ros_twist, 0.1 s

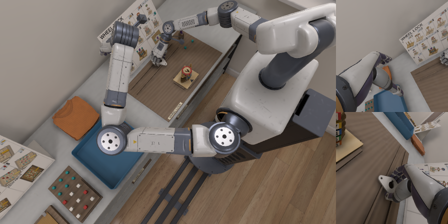R 613 -133 862, 8 2 -100, 0 100 2, 48, tips 15 16 124, 21 79 125, 4 79 126, -12 76 122, -28 75 109. L 586 145 1243, 0 0 -100, -100 0 0, 96, tips 15 12 123, 21 -106 124, 4 -106 125, -13 -107 122, -28 -104 102. Base. Camera 126 401 1880, 22 -25 -94, -81 -59 -3

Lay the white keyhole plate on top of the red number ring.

right_twist: {linear: {x: -0.089, y: -0.005, z: 0.119}, angular: {x: 0.02, y: -0.02, z: 0.62}}
right_gripper: {position: 0.033}
right_thumb: {thumb_x: 0.000, thumb_y: 0.000, thumb_z: 0.000}
right_index: {index_x: 0.000, index_y: 0.000, index_z: 0.000}
right_middle: {middle_x: 0.000, middle_y: 0.000, middle_z: 0.000}
right_ring: {ring_x: 0.000, ring_y: 0.000, ring_z: 0.000}
right_little: {little_x: 0.000, little_y: 0.000, little_z: 0.000}
left_twist: {linear: {x: 0.000, y: 0.000, z: 0.000}, angular: {x: 0.00, y: 0.00, z: 0.00}}
left_gripper: {position: 0.096}
left_thumb: {thumb_x: 0.000, thumb_y: 0.000, thumb_z: 0.000}
left_index: {index_x: 0.000, index_y: 0.000, index_z: 0.000}
left_middle: {middle_x: 0.000, middle_y: 0.000, middle_z: 0.000}
left_ring: {ring_x: 0.000, ring_y: 0.000, ring_z: 0.000}
left_little: {little_x: 0.000, little_y: 0.000, little_z: 0.000}
cmd_vel: {linear: {x: 0.000, y: 0.000}, angular: {z: 0.00}}
